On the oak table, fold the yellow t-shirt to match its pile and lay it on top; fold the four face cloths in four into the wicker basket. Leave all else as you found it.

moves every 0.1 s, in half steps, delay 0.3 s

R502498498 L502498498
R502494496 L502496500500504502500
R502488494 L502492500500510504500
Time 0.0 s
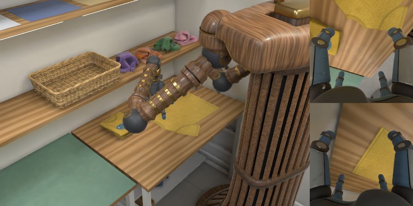C533 R588763710500600500410500457195t500390679i609500679m500609679r391500679e586701606 L492742611500600500590500543196t500610679i610500679m500390679r390500679e472692511

R500482492500498500500 L500490500500514504500
R500480490500496500500 L500490498500518504500
R500478490 L500488498502520506500
R500476490500498500500 L500486500502522506500
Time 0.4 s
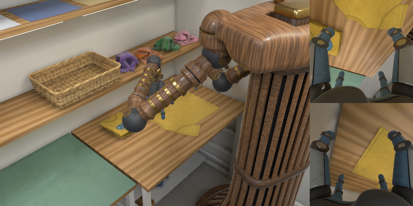C533 R588762709500600500410500457195t500390679i609500679m500609679r391500679e586700606 L492741611499600500592501538196t500610679i610500679m500390679r390500679e472691512

R500474488500496500500 L500486500500524506500e490486504
R500472486 L500486498500524508500e502504504
R500470486500496500500 L498484498500526508500e502506500
R500468486e482480494 L498482498502528508500
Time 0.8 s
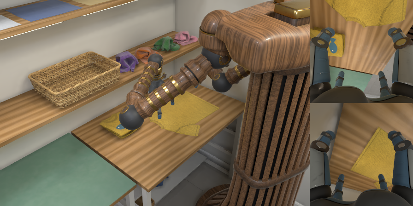C533 R587757707500600500411500454195t500390679i609500679m500609679r391500679e585700604 L491739612495600501597505523196t500610679i610500679m500390679r390500679e469687512

R498468486500496500500e468462492 L498482498502528508500e492488498
R496466484498496500500e462454490 L498484500500530508500e502504500
R498466484498496500500e464452490 L498482500500530510500e502502500
R498464484500496500500e472460490 L498480498502530510500e500496496
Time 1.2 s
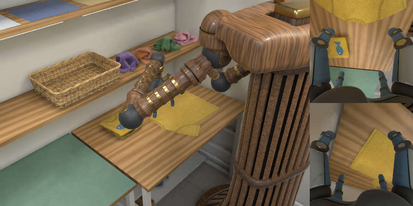C533 R586750705500600501412500452195t500390679i609500679m500609679r391500679e583698602 L490736611489599504599511502196t500610679i610500679m500390679r390500679e468686511

R500464482500496500500e476466488 L498482498502532510500e504504492
R498464482500496500500e474460488 L498482498500532510500e502502494
R498464484500496500500e476460490 L498482500500530510500e500496494
R498466486e478462492 L498482500502530508500e506504490
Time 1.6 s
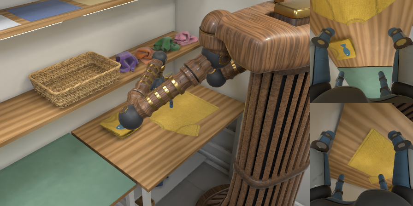C533 R585743701500600500414500449195t500390679i609500679m500609679r391500679e576689599 L489732612484598508596518479196t500610679i610500679m500390679r390500679e469686510

R500468486500496498500e476456490 L498482498502530508500e506502488
R498468484e478460490 L498482498500528508500e504500488
R498468484500496500500e488474492 L498484498500528508500e510508490
R500470486500496500500 L500486498502526508500e510506484
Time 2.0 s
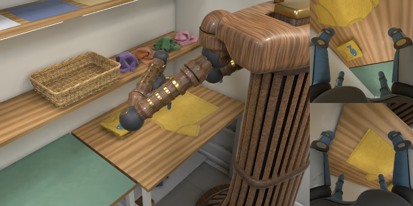C533 R584735698500600500415500447195t500390679i609500679m500609679r391500679e571681596 L488728612480597513587524457196t500610679i610500679m500390679r390500679e469686508

R500472486 L500486498502524508500e508504486
R500474488498498500500e488474494 L500486500500524508500e512512490
R500476488498496500500e484464494 L500486500500522506500e512512492
R500476490e484464492 L498488498500518506500
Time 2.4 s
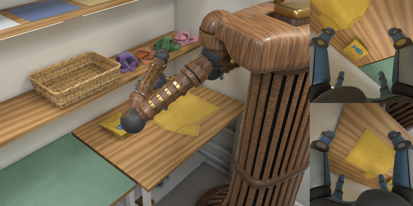C533 R583729695500600501417500444195t500390679i609500679m500609679r391500679e567674593 L486725612477596518574529440196t500610679i610500679m500390679r390500679e471687505

R500480490500498500500e490476494 L498490498502516506500
R500482492500498500500e494484494 L500490500502516504500e504500488
R502486494 L502492498500512504500e510510496
L504494498500504502500e506506500
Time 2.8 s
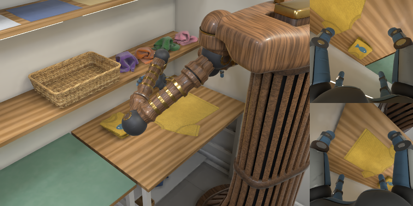C533 R583724692500600500418500443195t500390679i609500679m500609679r391500679e565668591 L486723612476594522562533429196t500610679i610500679m500390679r390500679e472688503

hold
L502498500
hold
hold
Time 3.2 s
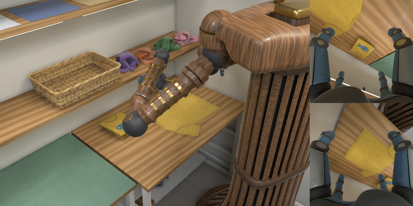C533 R583721691500600500419500442195t500390679i609500679m500609679r391500679e564665590 L485721612476594524556534425196t500610679i610500679m500390679r390500679e473688501

L504498498
R506498498 L506496498
hold
R504498498
hold
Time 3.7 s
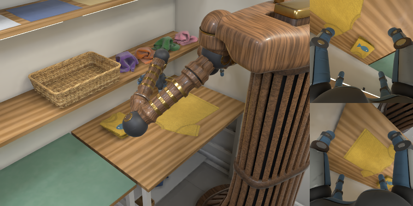C533 R583722691500600500418500442195t500390679i609500679m500609679r391500679e564666590 L485722612476594524557534425196t500610679i610500679m500390679r390500679e473688501

hold
L502498498 B499500502
B494500511
B484500526
B473499542
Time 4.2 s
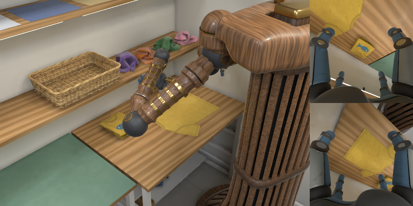C533 R583721691500600500419500442195t500390679i609500679m500609679r391500679e564666590 L486721612476594524557534425196t500610679i610500679m500390679r390500679e473688501

B465498554
B461498562
B461498564
B463498561
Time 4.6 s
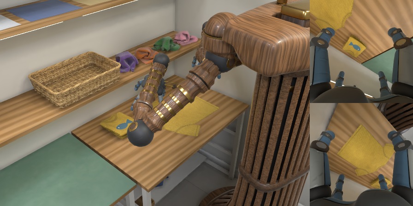C533 R573722680500600499424500435195t500390679i609500679m500609679r391500679e563665580 L483722591473594521564533431196t500610679i610500679m500390679r390500679e480688484

B469498552
B477498538
B487499522
hold
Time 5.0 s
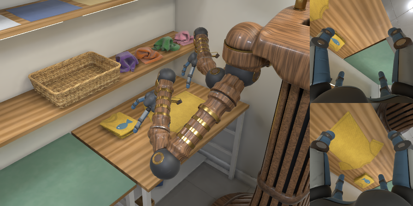C533 R557721652500600500438500421195t500390679i609500679m500609679r391500679e567666553 L486721548470594516576534444196t500610679i610500679m500390679r390500679e503688444

hold
hold
hold
hold
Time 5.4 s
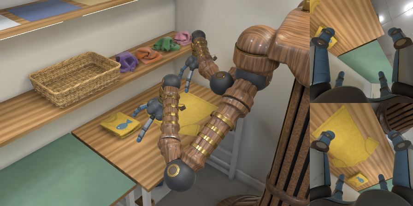C533 R554721645500600500443500418195t500390679i609500679m500609679r391500679e569666544 L489721537469594515578534448196t500610679i610500679m500390679r390500679e514688429

hold
hold
hold
hold
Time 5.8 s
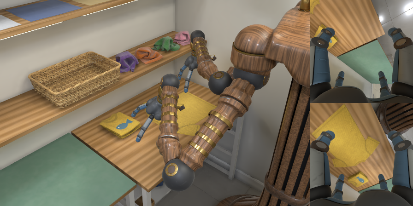C533 R553721645500600500443500418195t500390679i609500679m500609679r391500679e569666543 L488721537469594515579534448196t500610679i610500679m500390679r390500679e514688429

hold
L504496500
R504492498 L504492498
R504484498e500486500 L504484498e502486498
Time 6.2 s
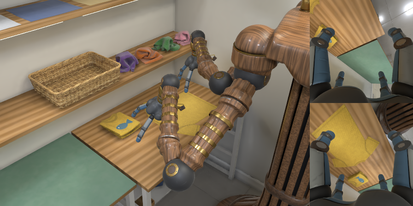C533 R553722645500600500443500418195t500390679i609500679m500609679r391500679e569666543 L488721537469594514579534448196t500610679i610500679m500390679r390500679e514688429

R504478500e500476502 L504478500e502476500
R502472500e500472502 L504472502e502470500
R502468500e500468502 L502466500e500468500
R504460500e498462502 L502458500e500462500
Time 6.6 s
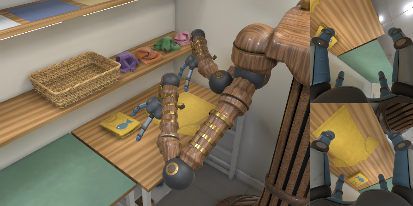C533 R554719645500600500443500418195t500390679i609500679m500609679r391500679e569664543 L488719537469594515578534448196t500610679i610500679m500390679r390500679e514687429

R504454500e498458502 L504454500e498458500
R504448500e498454502 L504448500e496456502
R504450500e498456502 L504450500e496456502
R504454500e498458502 L504454500e498458500
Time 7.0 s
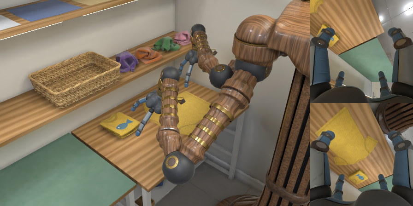C533 R554711645500600500443500418195t500390679i609500679m500609679r391500679e569657543 L488711537469594514579534448196t500610679i610500679m500390679r390500679e514680429

R502460500e500460502 L504458500e500460500
R502460500e500460502 L502460500e500460500
R504462500e500462502 L502462500e502462500
R504460500e500462502 L504460500e500462500
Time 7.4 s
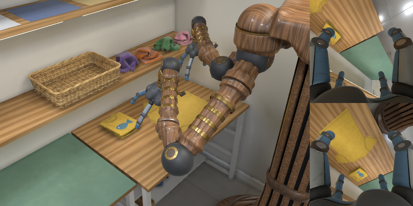C533 R554701645500600500443500418195t500390679i609500679m500609679r391500679e569647543 L489701537469594514579534448196t500610679i610500679m500390679r390500679e513670429

R504462500e500462502 L504460500e500462500
R504462500e500462502 L504460500e500462500
R504462500e500462502 L504462502e500462500
R504458500e500460502 L504458502e500460500
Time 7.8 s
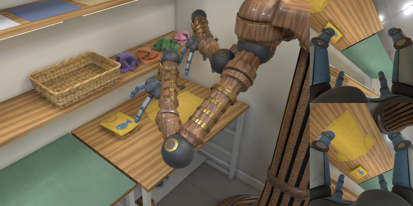C533 R553692645500600500443500418195t500390679i609500679m500609679r391500679e569639543 L488692537469594514579534448196t500610679i610500679m500390679r390500679e513662429

R504458500e500458502 L504458500e502458500
R504458500e500456502 L504456500e500456498
R504458500e500458502 L504456500e500458498
R502456500e498458502 L504454500e500458500
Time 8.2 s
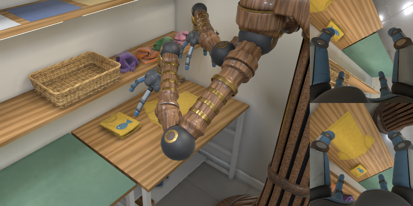C533 R554683645500600500443500418195t500390679i609500679m500609679r391500679e569630543 L488683537469594514579534448196t500610679i610500679m500390679r390500679e513653430

R502458500e500458502 L504456500e500458500
R504456500e500456502 L502456500e500458500
R504458500e500458502 L502458500e502458498
R504456500e500458502 L504456500e500458498
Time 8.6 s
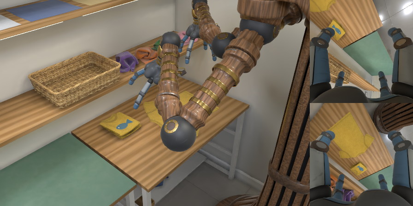C533 R553674645500600500443500418195t500390679i609500679m500609679r391500679e569621543 L489674537469594514579534448196t500610679i610500679m500390679r390500679e513644429

R504456500e498458502 L504454500e498458500
R504458500e498458502 L504458500e500460500
R504458500e500458502 L504458500e500460500
R504458500e500460502 L504456500e500458500
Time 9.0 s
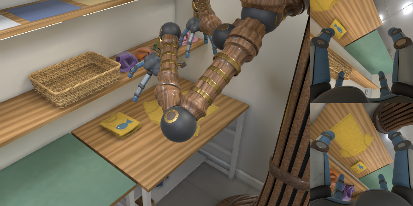C533 R553665645500600500443500418195t500390679i609500679m500609679r391500679e569611543 L488665537469594514579534448196t500610679i610500679m500390679r390500679e513634429

R504458500e500458502 L504456500e500458500
R504458500e500458502 L504458500e500458498
R504460500e500460502 L504460500e500458498
R504460500e500460502 L504458500e500460500
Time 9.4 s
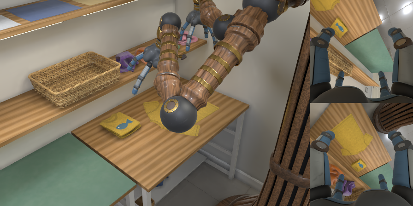C533 R553656645500600500443500418195t500390679i609500679m500609679r391500679e569602543 L488655537469594514579534448196t500610679i610500679m500390679r390500679e513625430

R504458500e500458502 L504458500e500460500
R504456500e498458502 L504458500e500458500
R504458500e500460502 L504458500e500460500
R504460500e500460502 L504458500e500460500
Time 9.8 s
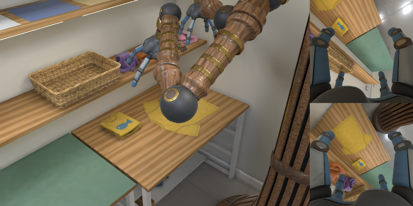C533 R553647645500600500443500418195t500390679i609500679m500609679r391500679e569593543 L488646537469594514579534448196t500610679i610500679m500390679r390500679e513616429

R504460500e500460502 L504460500e500460500
R504464500e500460500 L504462500e502460498
R504470500e502462500 L504468500e506462496
R504476500e502472500 L504476500e504472498
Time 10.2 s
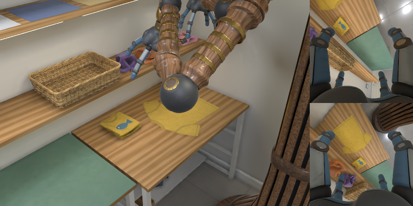C533 R553638645500600500443500418195t500390679i609500679m500609679r391500679e569584543 L488638537469594514579534448196t500610679i610500679m500390679r390500679e513607429

R504484500e500484502 L504484500e500484498
R504490500 L504490500e498492500
hold
hold
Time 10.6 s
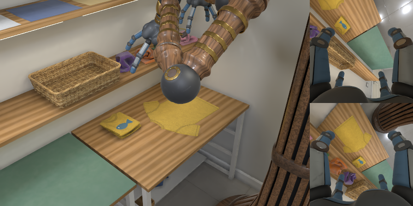C533 R553632645500600500443500418195t500390679i609500679m500609679r391500679e569576543 L488632537469594514579534448196t500610679i610500679m500390679r390500679e514599429

hold
Li503500499r497500499
Li513500495r487500495
Li523500489r477500489
Li529500483r471500483
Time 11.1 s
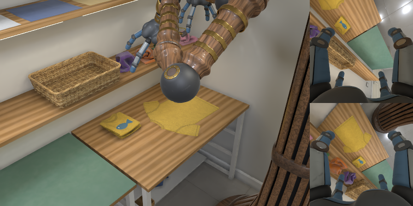C533 R553631645500600500443500418195t500390679i609500679m500609679r391500679e569576543 L488631537469594514579534448196t500610679i610500679m500390679r390500679e514598429

Li523500484r477500484
Li513500490
Li507500494r493500494
Li503500497
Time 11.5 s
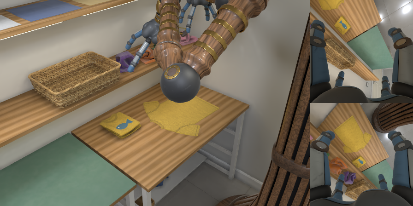C533 R553631645500600500443500418195t500390679i609500679m500609679r391500679e569576543 L488631537469594514579534448196t500610679i636500666m500390679r364500666e514598429

hold
Ri503500499r497500499
Ri513500494r487500494
Ri523500489r477500489
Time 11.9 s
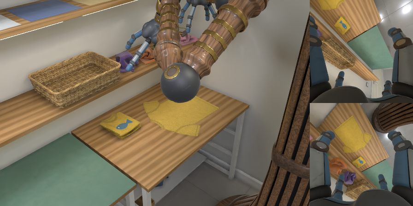C533 R553631645500600500443500418195t500390679i609500679m500609679r391500679e569576543 L488631537469594514579534448196t500610679i645500658m500390679r353500657e514598429

Ri526500486r474500486
Ri522500486r478500486
Ri515500489r485500489
hold
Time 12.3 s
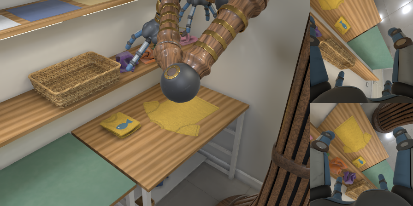C533 R553631645500600500443500418195t500390679i626500672m500609679r374500672e569576543 L488631537469594514579534448196t500610679i646500657m500390679r354500657e514598429

Ri504500496r496500496
hold
R504502500i503500497r497500497 L504500500
R504506500e500508502 L504506500e500508500
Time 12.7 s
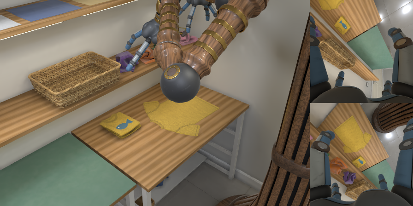C533 R553631645500600500443500418195t500390679i644500659m500609679r356500659e569576543 L488631537469594514579534448196t500610679i646500657m500390679r354500657e514598429

R504512500e500514502 L504512500e500516500
R504520500e498522502 L504518500e498522500
R504526500i504500496r496500496e498528502 L504526500e498528500
R504532500e500534502 L504532500e500534500
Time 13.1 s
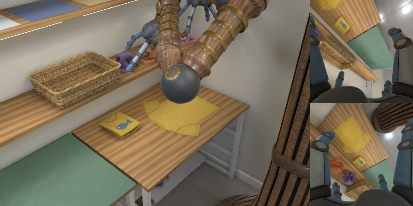C533 R553633645500600500443500418195t500390679i643500660m500609679r357500660e569576543 L488633537469594514579534448196t500610679i646500657m500390679r354500657e514599429

R504538500e500538500 L504538500e502538500
R504546500e500542500 L506544500e502542498
R506552500e502548500 L506550500e504546498
R506546500e502546502 L504546500e502544498
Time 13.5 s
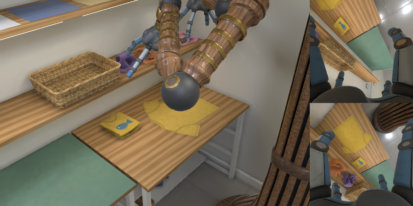C533 R553639645500600500443500418195t500390679i643500660m500609679r357500660e569583543 L488639537469594514579534448196t500610679i646500657m500390679r354500657e514605429

R504538500e500540502 L504538500e500540500
R504536500e498538502 L504536500e498538500
R504542500e500542502 L504540502e500542500
R504540500e500540502 L504538500e500540502
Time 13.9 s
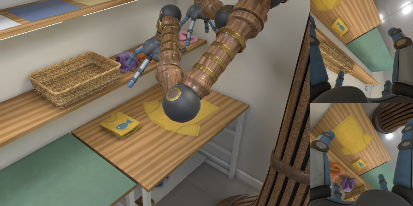C533 R554650645500600500443500418195t500390679i643500660m500609679r357500660e570593543 L488650537469594514579534448196t500610679i646500657m500390679r354500657e515615429

R504534500e498536500 L504534500e498538500
R504536500e498538500 L504536500e498538500
R504542500e500542502 L504540500e500542500
R504540500e500542502 L504538500e500540500
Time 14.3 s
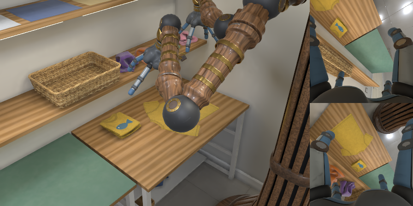C533 R553659645500600500443500418195t500390679i643500660m500609679r357500660e570602543 L488659537469594514579534448196t500610679i646500657m500390679r354500657e515624429

R504536500e500538502 L504536500e498538500
R504536500e498538502 L504536500e498538500
R504540500e500540502 L504540500e500542500
R504540500e500540502 L504538500e500542500
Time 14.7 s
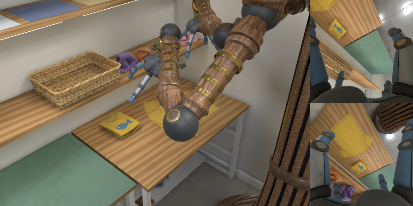C533 R553668645500600500443500418195t500390679i643500660m500609679r357500660e570611543 L488668537469594514579534448196t500610679i646500657m500390679r354500657e515633429

R504538500e500540500 L504536500e498540500
R504540500e500540500 L504540500e498540500
R504540500e500540502 L504540500e500542500
R502540500e500542502 L504540500e500542500
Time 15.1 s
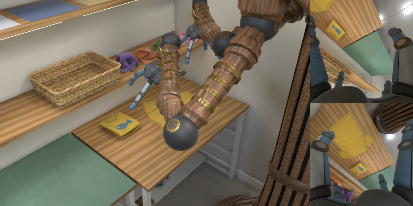C533 R554677645500600500443500418195t500390679i643500660m500609679r357500660e570619543 L488677537469594515579534448196t500610679i646500657m500390679r354500657e515642429

R502538500e500542502 L504538500e498540500
R504540500e500542500 L504540500e500542500
R504542500e500540500 L504540500e500542500
R504542500e500542500 L504542500e500542500
